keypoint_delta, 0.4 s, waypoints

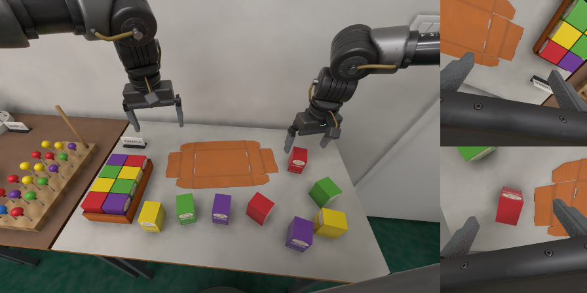R 264 440 409, 0 100 0, -98 0 -18, 110. L -172 360 418, 0 100 0, -98 0 -18, 110. Base. Head -10 47. Camera 582, 0 73 68, 100 0 0

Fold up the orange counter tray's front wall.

R500499498500500501500500501 L500499498500500500500500500 B577499481
